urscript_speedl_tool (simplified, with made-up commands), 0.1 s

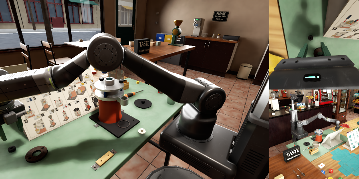R -456 423 442, -9 99 6, 52 -1 86, 46. Base. Camera 515, 2 43 90, 100 -5 0

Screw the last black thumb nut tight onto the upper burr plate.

speedl(in_tool([0.009, -0.034, 0.082, 0.03, 0.05, -0.34]), a=5)
rq_move(149)
set_base([0.000, 0.000, 0.00])
